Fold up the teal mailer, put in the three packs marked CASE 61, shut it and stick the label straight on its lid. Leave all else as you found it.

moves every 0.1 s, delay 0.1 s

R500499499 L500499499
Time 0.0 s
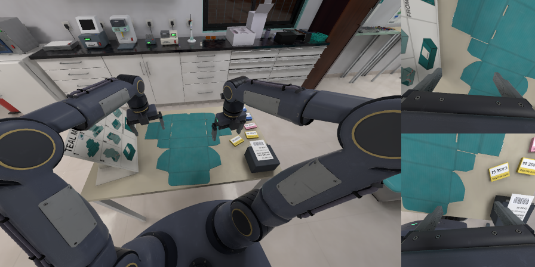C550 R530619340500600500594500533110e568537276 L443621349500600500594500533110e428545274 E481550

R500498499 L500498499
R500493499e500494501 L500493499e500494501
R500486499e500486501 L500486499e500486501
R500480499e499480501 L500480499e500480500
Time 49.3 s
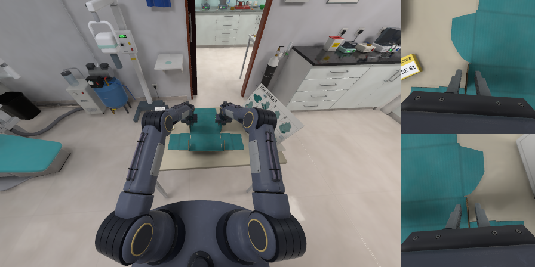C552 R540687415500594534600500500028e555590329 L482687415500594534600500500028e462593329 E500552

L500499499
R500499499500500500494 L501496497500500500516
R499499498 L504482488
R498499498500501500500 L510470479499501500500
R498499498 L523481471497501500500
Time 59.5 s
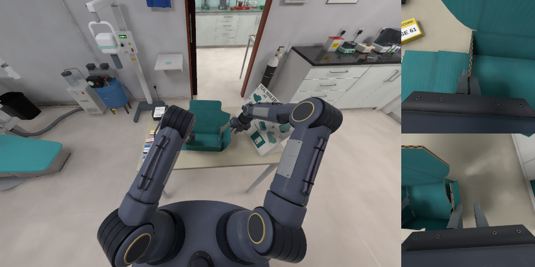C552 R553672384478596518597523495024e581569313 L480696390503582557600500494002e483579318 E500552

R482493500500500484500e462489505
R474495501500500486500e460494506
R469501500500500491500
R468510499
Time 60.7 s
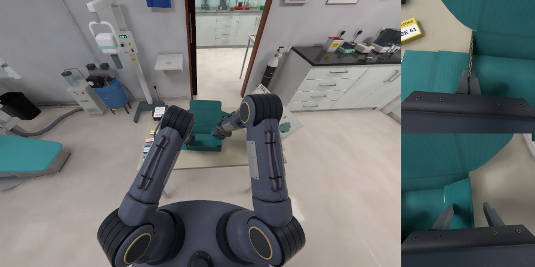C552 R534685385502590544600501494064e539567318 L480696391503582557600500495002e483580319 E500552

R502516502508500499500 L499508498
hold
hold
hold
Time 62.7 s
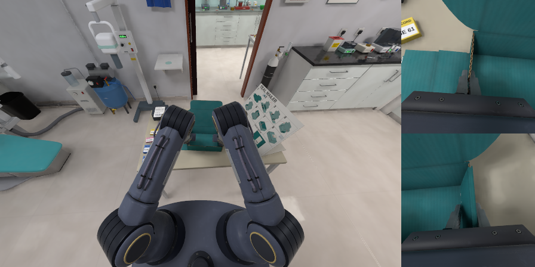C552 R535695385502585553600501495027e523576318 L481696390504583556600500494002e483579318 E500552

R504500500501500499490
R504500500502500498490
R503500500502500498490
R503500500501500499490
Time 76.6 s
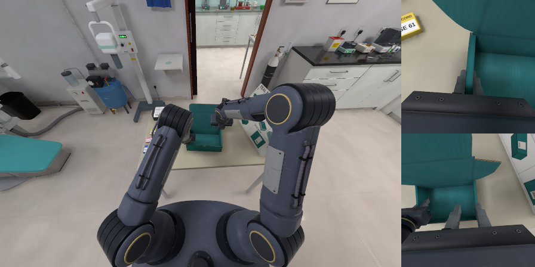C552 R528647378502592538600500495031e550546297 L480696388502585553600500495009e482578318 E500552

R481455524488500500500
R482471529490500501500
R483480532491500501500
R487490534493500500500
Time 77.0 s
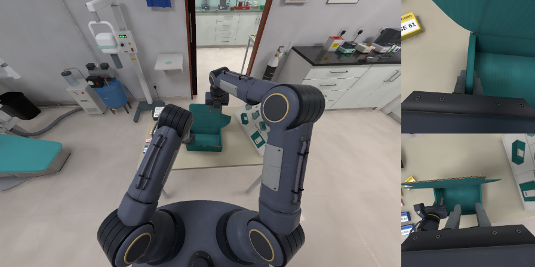C552 R521627387501597522600500495031e549551303 L480696388502585553600500495009e482578318 E500552

R492501535495500500500
R495505527
R499503513499500500500
R500500502
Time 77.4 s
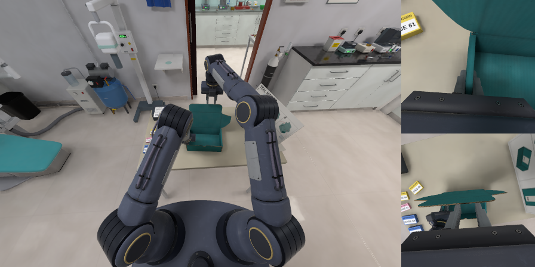C552 R516625401501599514600500495031e540568318 L480696388502585553600500495009e482578318 E500552

R500500499501500500500
hold
hold
R500507498
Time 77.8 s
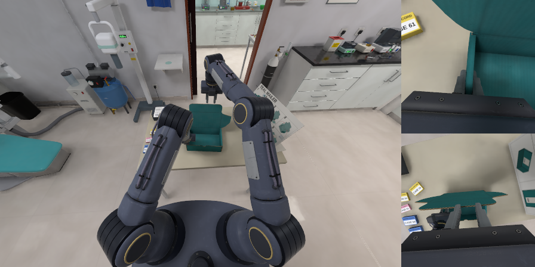C552 R516625402501599514600500495031e540570319 L480696388502585553600500495009e482578318 E500552

R500514496
R500512488
R499506478
R499508470501500500500
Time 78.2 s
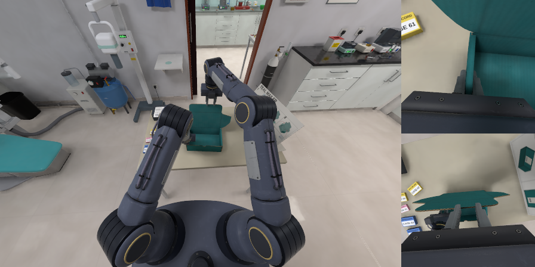C552 R516629400501599514600500495031e541567317 L480696388502585552600500495009e482578318 E500552

R499510468504500500500
R499514467507500499500
R499518469509500499500
R500524475511500499500e506481477
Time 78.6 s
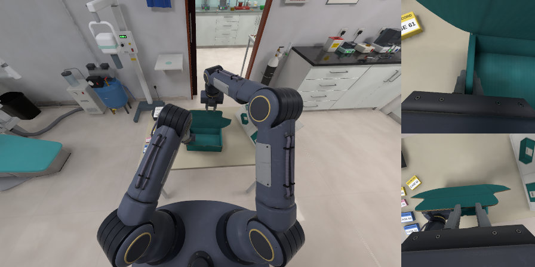C552 R516630388501598521600500495031e545553306 L480696388502585552600500495009e481578319 E500552

R500529483512500499500
R501532492512500499500
R501529499512500499500 L501506499503500500500
R501527503511500499500
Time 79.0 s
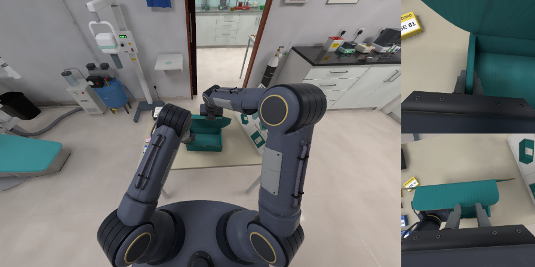C552 R515640381502592538600500495031e545547298 L480696388502585552600500495009e481578319 E500552

R501527506509500499500
R501525511507500499500
R501522513505500500500
R501514509503500500500
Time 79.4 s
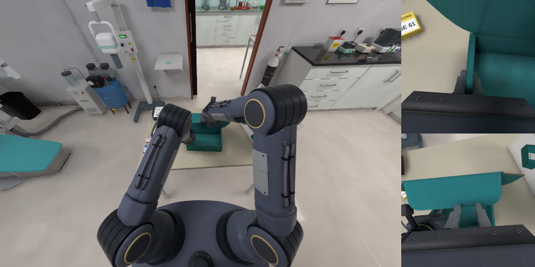C552 R515651384503586550600500495031e537549299 L480696388502585552600500495009e481578319 E500552

R501504500
R500492486499500499500
R499485473496500500500
R499485463495500500500
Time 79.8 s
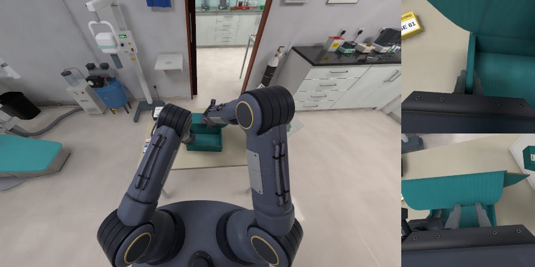C552 R516653384503585552600500495031e535549299 L480696388502585552600500495009e482578318 E500552

R499490462495500500500
R498494475
hold
hold
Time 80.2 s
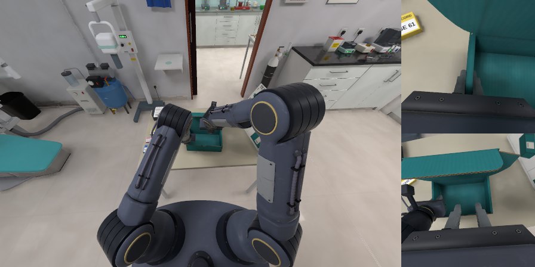C552 R515648370502588547600500495031e538543291 L480696388502585552600500495009e481578319 E500552

hold
hold
L500499499500500500500
hold
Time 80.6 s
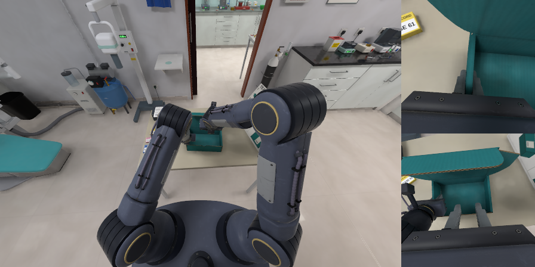C552 R515648370502588547600500495031e538543290 L480696388502585552600500495009e481578318 E500552

hold
R500499498
hold
R500500499500500500520 L500499499500500500540
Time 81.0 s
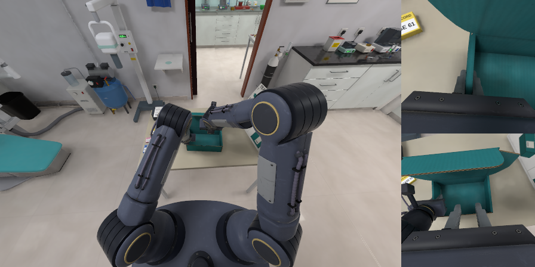C552 R515648370502588547600500495031e539543290 L480696388502585552600500495009e481577318 E500552

R509500501499493500500 L500499499500500500540
R523499504498483501500 L500499500501500500540
R533498506498476502500 L500500500501500500540
R536497507498474502500 L500501499500500500527
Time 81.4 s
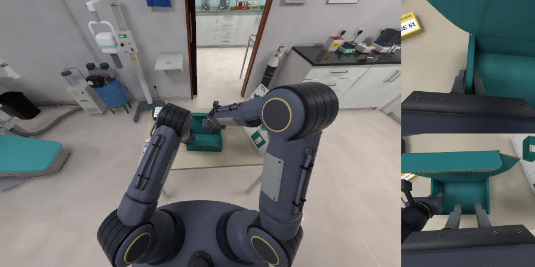C552 R519648371497589545600500507031e548543292 L481695388503585552600500495023e482577318 E500552

R534496507498474501500 L500488490502500500500
R534496506498474501500 L498466475503501500500
R531497504499477501500 L496456474501506500500
R524497502499482501500 L492463485498513500500
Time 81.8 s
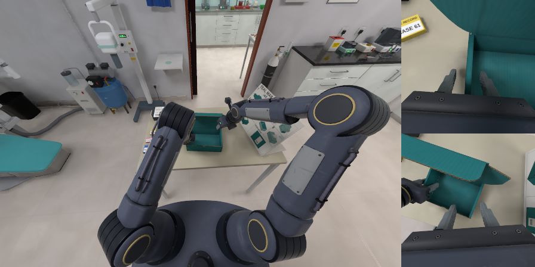C552 R534647374478590537590503544051e575548294 L480689382503584554600500494050e484571312 E500552

R519499503499484501500 L487469494497518500500
R518499504499485501500 L487471497497520500500
R516499503500487501500 L488473500498519500500
R513498504500488501500 L487474503498519500500e407508495
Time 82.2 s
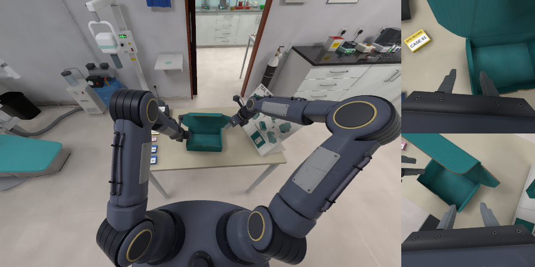C552 R544646375468590529576506565051e588555294 L476675378515586549596500471050e455558310 E500552

R511498504500488501500 L488476503498518500500e426514493
R512499505501488501500 L489477501498518500500e441516492
R511499508502486503500 L487474502497523500500e445521491
R509499513503482504500 L484468504496529500500e448527491
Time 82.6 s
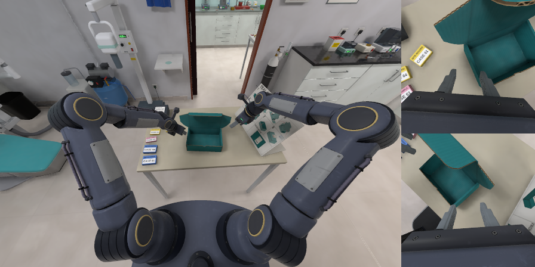C552 R550645378462589523562506578051e594560296 L471665380526588540585499447050e422561307 E500552

R507499518504479505500 L483466508498534499500
R504498521505477506500 L487470516500536496500
R504498522505477507500 L491476524502537493500
R503499522505479507500 L496484529504534491500
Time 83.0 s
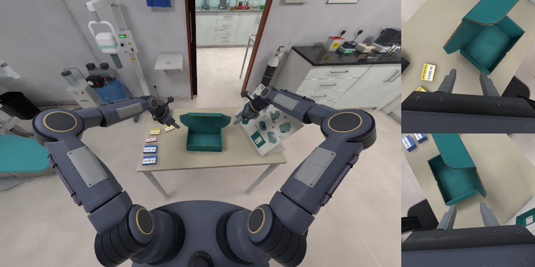C552 R553645386449585514535505593051e599572304 L464651384543588521550496414050e404574306 E500552

R501500520505481506500 L500490530505531491500
R497504518504487504500 L505497528505524493500
R494508517502493502500 L509504525503517495500
R493509515501496501500 L509507522502512496500
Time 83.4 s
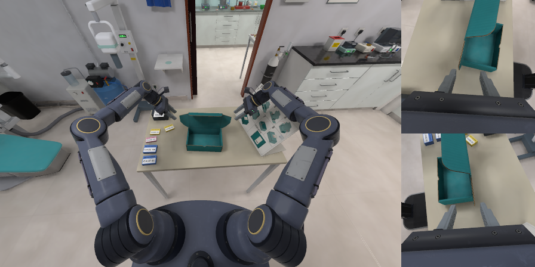C552 R553645394440580504509501600051e596587314 L464646396559581503508498400050e409593319 E500552

R495506509501498501500 L506505513502507498500
hold
hold
L499499499
